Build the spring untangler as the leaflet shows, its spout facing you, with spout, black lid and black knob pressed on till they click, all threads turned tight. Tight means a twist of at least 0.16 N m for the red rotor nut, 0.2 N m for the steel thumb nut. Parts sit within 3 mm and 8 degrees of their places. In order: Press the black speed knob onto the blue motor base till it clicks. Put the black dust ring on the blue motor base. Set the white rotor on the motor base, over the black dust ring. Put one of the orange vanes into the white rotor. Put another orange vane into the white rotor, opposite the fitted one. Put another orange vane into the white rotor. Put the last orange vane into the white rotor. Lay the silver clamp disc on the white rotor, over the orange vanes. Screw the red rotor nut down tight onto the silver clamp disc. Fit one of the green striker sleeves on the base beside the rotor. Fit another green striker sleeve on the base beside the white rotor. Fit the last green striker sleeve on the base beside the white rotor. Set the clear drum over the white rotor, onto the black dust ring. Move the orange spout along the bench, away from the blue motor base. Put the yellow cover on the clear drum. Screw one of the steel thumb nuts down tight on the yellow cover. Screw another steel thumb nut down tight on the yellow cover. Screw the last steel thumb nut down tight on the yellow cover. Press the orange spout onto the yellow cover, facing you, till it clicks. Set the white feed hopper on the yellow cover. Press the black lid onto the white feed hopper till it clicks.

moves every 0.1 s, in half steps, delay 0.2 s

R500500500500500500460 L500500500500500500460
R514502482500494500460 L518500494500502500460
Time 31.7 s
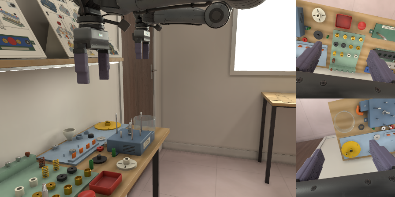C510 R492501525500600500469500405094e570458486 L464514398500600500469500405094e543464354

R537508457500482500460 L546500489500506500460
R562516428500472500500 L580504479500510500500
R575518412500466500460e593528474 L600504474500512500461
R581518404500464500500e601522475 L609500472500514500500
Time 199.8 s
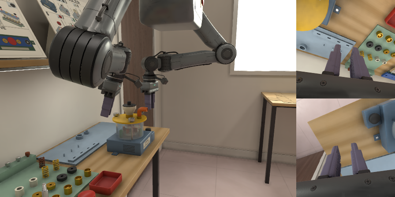C510 R501561515500600500453500412025e590496521 L460550445472596501495500400022e470498354

done
